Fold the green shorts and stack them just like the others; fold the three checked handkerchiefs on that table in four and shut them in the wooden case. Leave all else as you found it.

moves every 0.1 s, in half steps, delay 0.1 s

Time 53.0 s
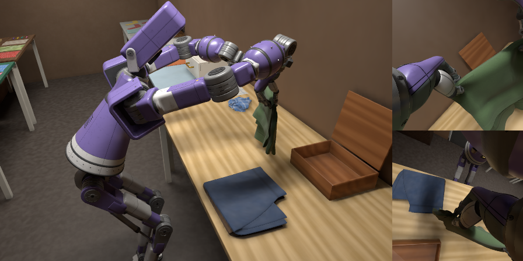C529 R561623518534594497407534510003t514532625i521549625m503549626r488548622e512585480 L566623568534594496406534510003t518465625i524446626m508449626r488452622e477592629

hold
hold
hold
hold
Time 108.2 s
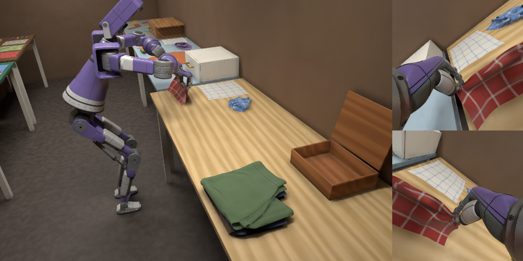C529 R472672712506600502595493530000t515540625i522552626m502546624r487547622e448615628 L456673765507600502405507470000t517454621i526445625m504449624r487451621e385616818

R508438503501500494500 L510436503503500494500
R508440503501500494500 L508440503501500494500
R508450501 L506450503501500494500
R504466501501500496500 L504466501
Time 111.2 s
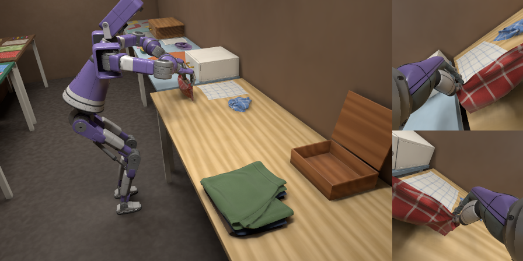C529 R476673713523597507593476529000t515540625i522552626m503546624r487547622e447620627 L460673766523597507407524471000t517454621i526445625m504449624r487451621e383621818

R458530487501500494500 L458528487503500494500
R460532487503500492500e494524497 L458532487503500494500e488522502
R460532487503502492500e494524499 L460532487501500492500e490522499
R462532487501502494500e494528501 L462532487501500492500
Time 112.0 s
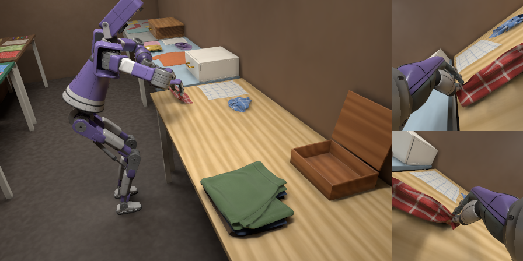C529 R459686708534593511589464528000t515540625i522552626m503546624r487547622e444633626 L443686760534593511411536472000t517454621i526445625m504448624r487451621e378634818

R464536488503500492500 L464538488503500492500
R466536490501500492500e491534509 L466536488503500492500e495532491
R473530491501500494500e493526509 L473530491501500494500e497524492
R481522494501500496500e493520505 L481522494501500496500
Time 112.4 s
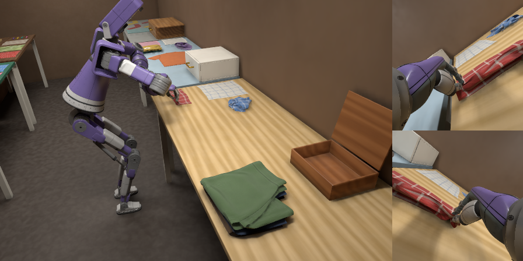C529 R451694706540591512587458527000t515540625i522552626m503546624r487547622e442641628 L435694758540591513413542473000t517454621i526445625m504448624r487451621e377640816

R492512497e496510502 L492512497
hold
R500500500500500500500
hold
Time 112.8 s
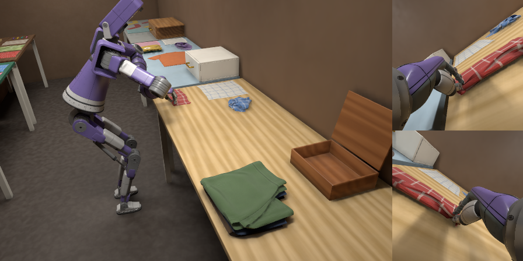C529 R450696705541590513586457527000t515540625i522552626m503546624r487547622e441642628 L433696758542590513414543473000t517454621i526445625m504448624r487451621e376642816

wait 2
R498500500t504531485i497481492m502496497r500502500 L498500500t501482491i494514494m501504498r500498500
R498498498500500502500t502511494i498497498m501507500r500507500 L496498499498500502500t499499499i495503498m500493501r499488501
R496496499499500504500t500487499i499516500m499523502r498526502 L496496499499500504500t498520503i497488500m500481502r499477502
R496494499499500504500t500478500i500521499m500521501r500526500 L496494499499500504500t499528504i498484500m500485501r500483500
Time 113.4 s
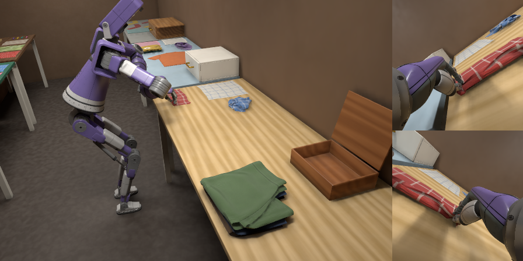C529 R449696705540591513586458527000t515540624i521553626m503550624r487551622e441642628 L433696757541591512413542473000t515454621i522443625m504444624r487444622e376641816

R496492499499500504500t500475501i500523498m501515500 L496492499499500504500t500528503i499481500m500485500r501491499
R498492498499500504500t500487500i500513498m502510499 L498492498499500504500t500514501i499489500m500492500r501493499
R498492498499500504500t500497500i500504500 L498492500499500504500t500504500i500496500
R498494498499500504500t500501500 L498492500
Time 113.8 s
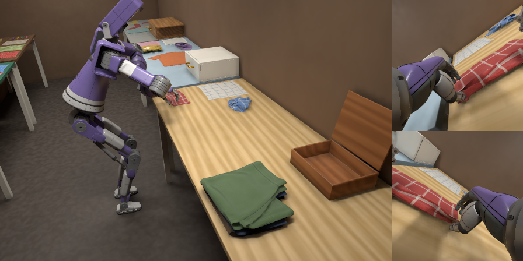C529 R448694705537592512588461527041t515518624i521575625m504572625r487575622e442640627 L432694757538592511412539473041t515482625i521425625m504427625r487428622e376640817

R498494500 L498494498500500502500t500499500
R500494500498500502500 L498496500501500504500
R508490501497496504500 L505492505499500506500
R516484500497492508500 L511484511497500508500
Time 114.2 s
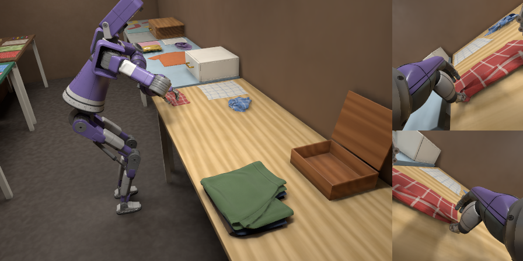C529 R448693705535593511589463528041t515519625i521575625m504574625r487575622e442638626 L432693757535593511411537473040t515481625i521425625m504426625r488425622e376639817

R522476501496488513500 L520474514496500513500
R530468500492486515500 L524468517494500517500
R534466500492484517500e502434471 L527466521494500519500e502450512
R534464502492482519500 L529464523494500519500e502448512
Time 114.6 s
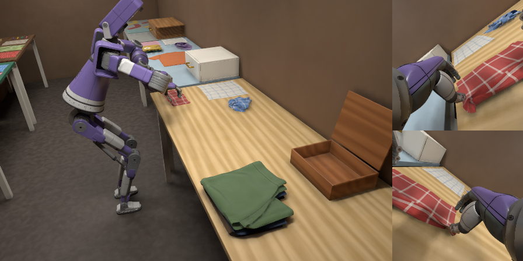C529 R453687705525596509589474538041t515519625i521575625m504574625r487575622e442627620 L436688760525597508408526471040t515481625i521425625m504426625r488425622e376630820

R534464502492482519500 L529464521494500519500e501454510
R533466502492484517500 L525468519494500517500e499462508
R526474501494488513500 L520474516494500513500
R518480502495490509500 L516480512495500511500
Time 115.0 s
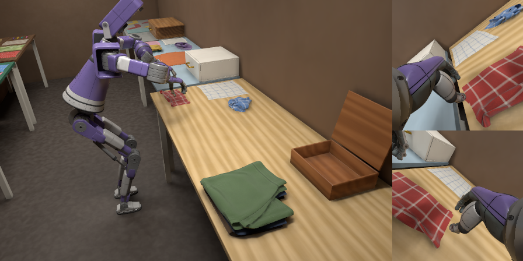C529 R460680705511599506586488550041t515519625i521575625m504574625r487575622e442616616 L441680765512599504405513471040t515481625i521425625m504426625r488425622e376622822

R510488501 L509488507
R502496500500500502500
hold
hold
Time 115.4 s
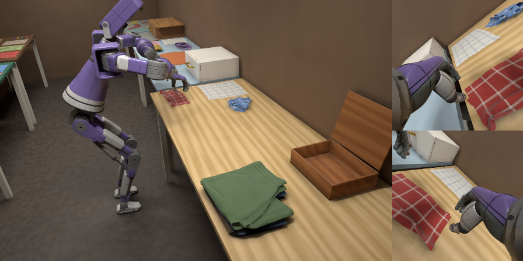C529 R461678705507600505584491553041t515519625i521575625m504574625r487575622e442614615 L443678766508600502405509471040t515481625i521425625m504426625r488425622e376620822

L496504501500492500500t500496500i500502500m500503500r500503500
L494510501500484502500t500494500i500505500m500505500r500506500
L490514501498478502500m500505500
L488518502499472504500t500495500i500504500m500505500r500506500
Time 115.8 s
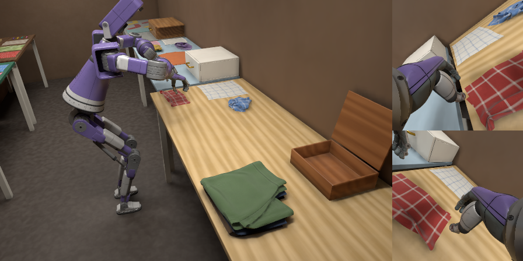C529 R461678705507600505584491553041t515519625i521575625m504574625r487575622e442614615 L442680766507600503407508463033t515477625i521429625m504429625r488429622e378622821

L488518502499470504500t500496500i500504500m500504500
L488518502497470504500t500499500i499500500m500501500e523512487
L488520502497468504500t500492498i500505499m500502499e524512485
L490520501499468504500t500499500i500502500m500501500
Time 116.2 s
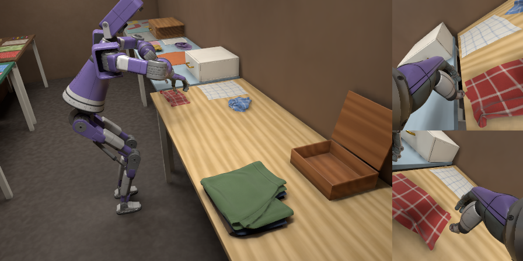C529 R461678705507600505584491553041t515519625i521575625m504574625r487575622e442614616 L439684766504600502418504442026t515473625i521432625m504433625r488434622e383625818

L492522499499470504500t500494499i500503500m500502500
L492526497499470504500t501488497i500506499m500504499
L490534497501470506500t500502500i500500501m500500501
L490538497501470506500m500499500
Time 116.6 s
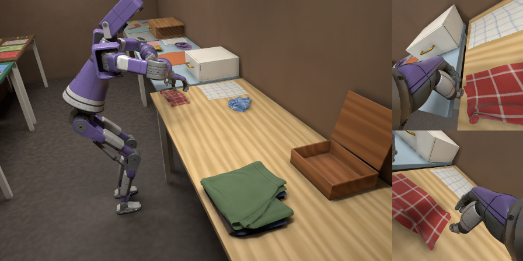C529 R461678705507600505584491553041t515519625i521575625m504574625r487575622e442614616 L437689766500600501434501425011t516463623i521437625m504436624r488434622e388631813

L494532497501474504500t499509502i500497501m500498501
L496522499501482504500
L498512498
hold
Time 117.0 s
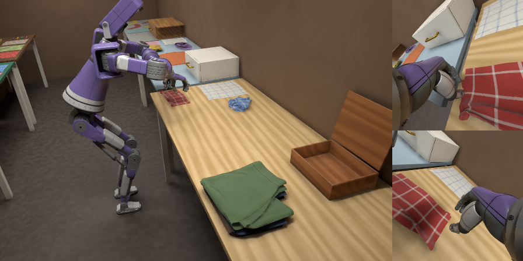C529 R461678705507600505584491553041t515519625i521575625m504574625r487575622e442614616 L435695766496600501448499415022t515472624i521435626m504434626r488434622e390636810

L500500500
hold
hold
L500502500e504494499
L502506500
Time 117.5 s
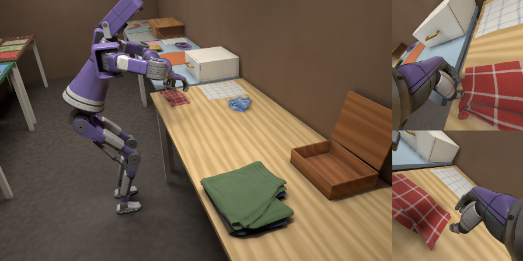C529 R461678705507600505584491553041t515519625i521575625m504574625r487575622e442614616 L435696766496600501448499415022t515472624i521435626m504434626r488434622e391635810

L502510500
L500512500
L502512500
L502512500
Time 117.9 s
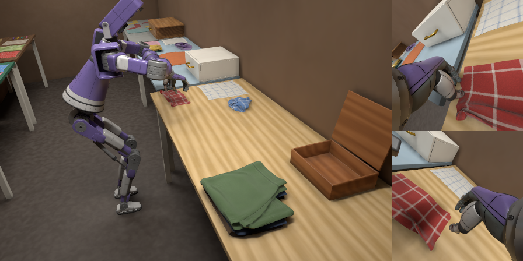C529 R461678705507600505584491553041t515519625i521575625m504574625r487575622e442614615 L435698766496600501448499415022t515472624i521435626m504434626r488434622e391636810

L500510500
L500508498
hold
hold
L502508502498510500500t501502500i500497500m500498500r500498500
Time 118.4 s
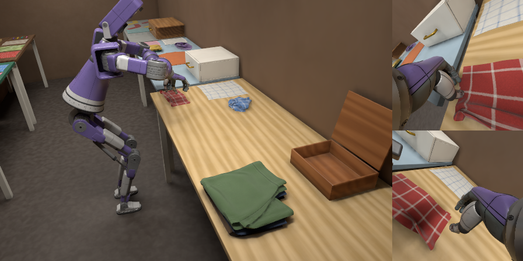C529 R461678705507600505584491553041t515519625i521575625m504574625r487575622e442614616 L436699766497600501448499415022t514472624i521435625m504434626r488434622e391636809

L504508503498518500500t501509500i500490500m500492500r500493500
L506508503500520502500t502516500i501482500m500487500r500490500
L506508503500518502500t502524499i501475499r500488500
L506508503500516500500t501525499i501473499m500483500r500488500
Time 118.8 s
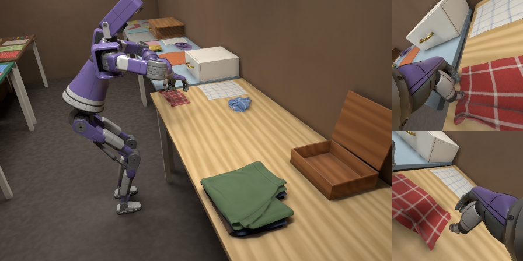C529 R461678705507600505584491553041t515519625i521575625m504574625r487575622e442614615 L437699766497600501438499422038t515480624i521429625m504426625r488426622e389635812

L507508505500516500500t500519498i501476498m500485499r500490500
L505506505500514500500t500511498i500485498m500486499
L505506505500510500500t500500501i500499501m500496501r500499500
L506504503500510502500t500483502i499516502m500507501r500506500e499490504
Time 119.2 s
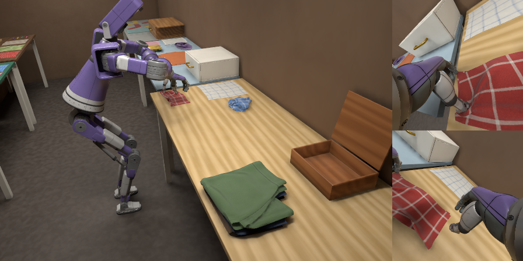C529 R461678705507600505584491553041t515519625i521575625m504574625r487575622e442614615 L438699767497600502430499429082t516503622i522401623m504411624r487414622e387634813

L506502503500510502500t500469501i499525502m500514500
L506504501498510500500t501461496i499528499m501515498
L504506501498508500500t502470495i500520498m501513497r500503500
L504508501500508500500t501484496i500515498m501512499r500508500
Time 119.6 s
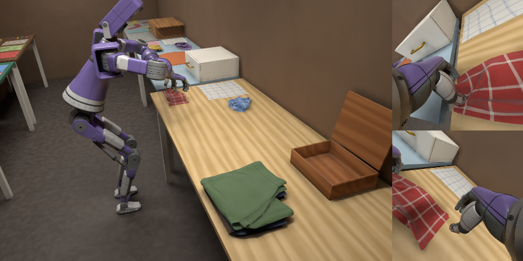C529 R461678705507600505584491553041t515519625i521575625m504574625r487575622e442614615 L440699767497600502425499434031t516471622i520426624m504425624r488420622e386632814

L504506501500508502500t500499500m500509500r500513500
Lt499507502i500503501m500507501r500513499
Lt499508503m500504501r500510499
Lt499507502r500506500
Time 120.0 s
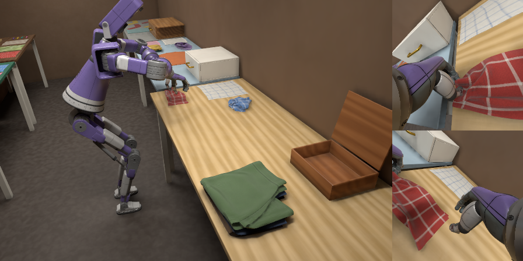C529 R461678705507600505584491553041t515519625i521575625m504574625r487575622e442614616 L441699768497600502422499437017t516467621i520435623m504435624r487434622e386632814

Lt499505502m500502501r500504500
Li501500501r500503500
Lt500503501r500503500
Lm500501500
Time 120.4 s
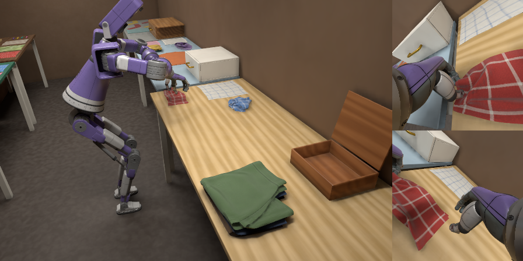C529 R461678705507600505584491553041t515519625i521575625m504574625r487575622e442614616 L441699768497600502422499437020t515471623i520436624m504437625r487439621e386631814

L498506498m500502500r500502500
L498502498m500501500r500501500
L498494498i500499501m500498500r500497500
L498484500500504498500t500500501i500499501m500495501r500493500
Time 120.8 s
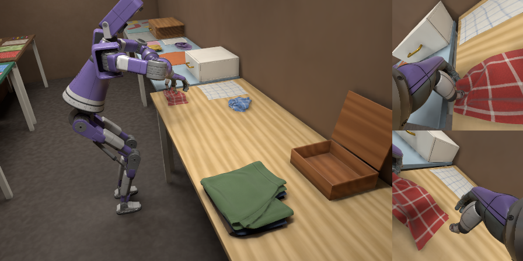C529 R461678705507600505584491553041t515519625i521575625m504574625r487575622e442614615 L440698767497600502422499437022t515473624i521435625m504438625r487441622e386631815

L500472502499512496500m500495500r500492500
L500466502499516496500i500499500r500495500
L498466502499516496500
L498466502500516498500e484474514
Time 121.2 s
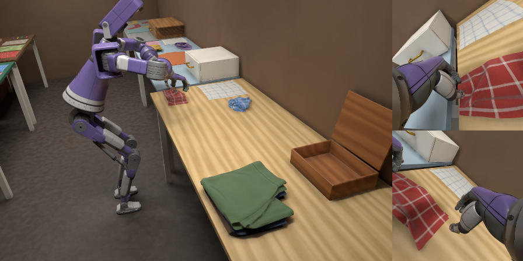C529 R461678705507600505584491553041t515519625i521575625m504574625r487575622e442614615 L440692768500600502416501445024t515473625i521434625m504433625r487433622e382628818

L498466502500514498500e486472514
L498466502499512496500
L498466502499512496500
L499472504500510498500
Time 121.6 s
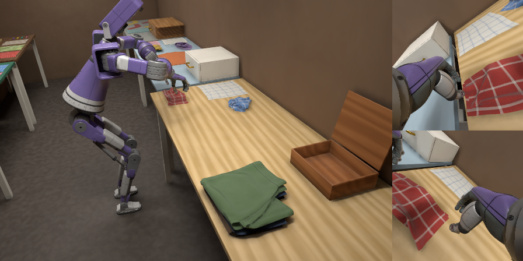C529 R461678705507600505584491553041t515519625i521575625m504574625r487575622e442614615 L440684768503600502411503454024t515473625i521434625m504433625r487433622e378622821

L498478502500506500500
L500486502500504500500
hold
hold
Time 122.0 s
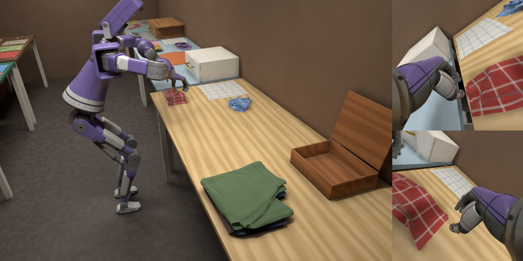C529 R461678705507600505584491553041t515519625i521575625m504574625r487575622e442614615 L440681769503600501410503458024t515473625i521434625m504433625r487433622e377621822

R500500500500498500500t500501500i500499500r500499500
R496500502500494500500t500504499i500498499 L504500499500506500500t500506500i500495500m500495500r500494500
R490500503498490500500t500501500i500499500m500499500 L508500499500514500500t500507500i500493500m500493500r500493500
R484500504498484500500 L512500498500522500500
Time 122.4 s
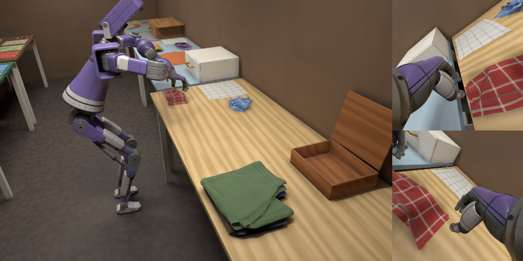C529 R460678705507600505582492557038t515521624i521573625m504574625r487574622e441614615 L441681769503600501407503462032t515477625i521430625m504429625r487429622e376621822

R483500506498478502500 L516500500500528500500
R481502506498476502500 L518500498500532500500
R481502508498478502500 L518500496500532500500e489488505
R481502508498476502500 L516500496500532502500e493482505
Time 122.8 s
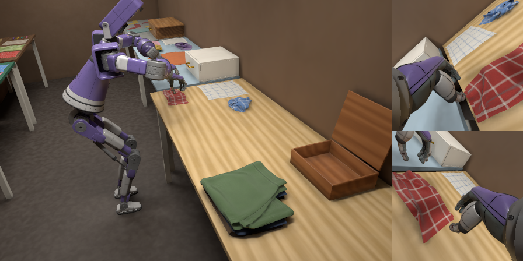C529 R456678707505600504571494570039t515520624i521574625m504573625r487574622e441613614 L445681768503600501401503484038t515479625i521427625m504426625r487426622e373619823

R483502508498476500500 L516498496500532502500
R483502508498478500500 L515500494498530500500
R481502510498476502500 L515500494498532500500
R481502510498476502500 L513500492500532500500
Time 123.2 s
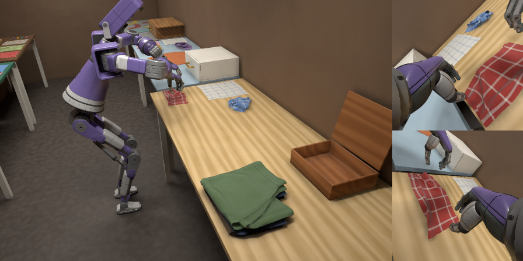C529 R452679709503600503557495582039t515520624i521574625m504573625r487574622e441612614 L448681767502600500400502509038t515479625i521427625m504426625r487426622e372616824

R483502510498476502500 L513500492500532502500
R483504512498476502500e507482511 L513500492500532502500
R485504512498476502500e508484515 L513500490500532500500
R488502514498478502500 L511500489500532500500
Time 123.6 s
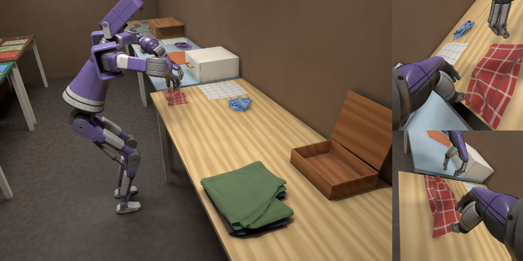C529 R448680711502600502541497591039t515520624i521574625m504573625r487574622e442609616 L451681765501600500406501533038t515479625i521427625m504426625r487426622e374615823

R488502514498478502500 L509500489500532502500
R488504514498476500500 L509498489500530502500
R490504513498476500500 L508500487500530500500e515488494
R490504517498476502500 L510500485500532500500e521488491
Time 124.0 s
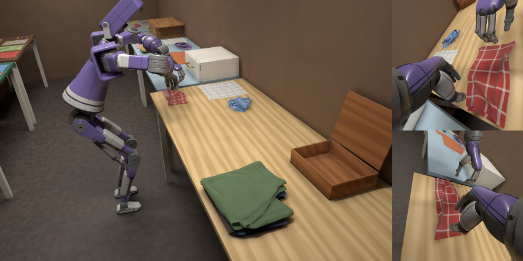C529 R446680714501600501524499597039t515520624i521574625m504573625r487574622e444607620 L453681762500600500416500554038t515479625i521427625m504426625r487426622e377613822

R491506521498476502500 L510502481500532500500e525496489
R487510526498476500500 L509506475500532500500e525504489
R486512530500474500500 L510508470500532500500e532508484
R486516532500474500500 L510514466500532500500e536510481
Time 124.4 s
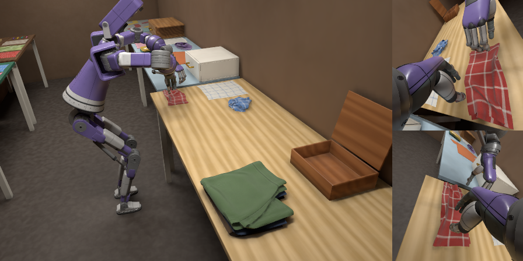C529 R443682720500600500505500600039t515520624i521574625m504573625r487574622e448605627 L455682757500600500432500573038t515479625i521427625m504426625r487426622e383613819

R486516532500476500500 L510516465500532500500
R486518532500476500500 L507518463500532500500
R486520532502474500500 L507522459500532500500
R486522532500474500500 L504524455500532500500
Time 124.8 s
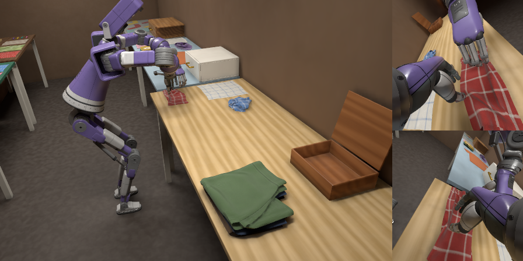C529 R440686727500600500486500599039t515520624i521574625m504573625r487574622e451605637 L457686748500600500452500588038t515479625i521427625m504426625r487426622e391617814

R486520532500476500500e511508551 L502524455500530500500
R487518528500480500500e509508537 L501520464500524500500
R492514519500486500500e505512524 L501516474500518500500
R495506511e502510514 L500508486
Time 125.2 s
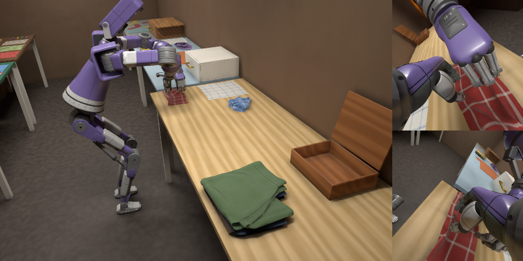C529 R437691733500600499471500596039t515520624i521574625m504573625r487574622e453607646 L457691740499600500469500595038t515479625i521427625m504426625r487426622e398622809

R501500504502498500500e500498502 L501500496500502498500
hold
hold
hold
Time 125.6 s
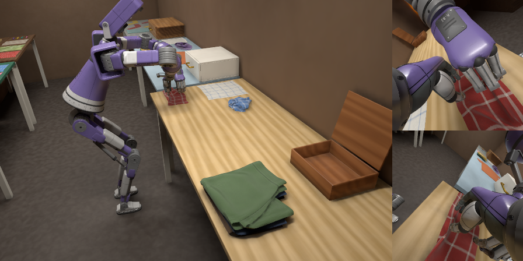C529 R437691734500600500470500595039t515520624i521574625m504573625r487574622e453607646 L457691740500600500470500595038t515479625i521427625m504426625r487426622e398622808

hold
R498506500 L500506500
R498512500 L500512500
R500520502 L500520500
R500524502 L500524502
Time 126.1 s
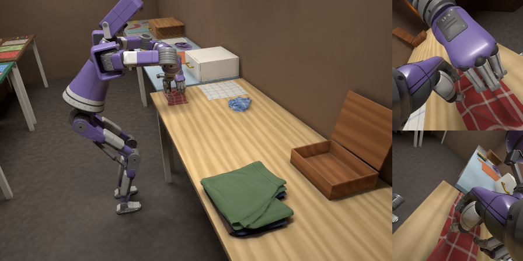C529 R437693734500600500470500595039t515520624i521574625m504573625r487574622e453609647 L457693740500600500470500595038t515479625i521427625m504426625r487426622e398623808

R500526502 L498526502
R498524502 L498524502
R500520502 L500520502
R500516500 L500516500
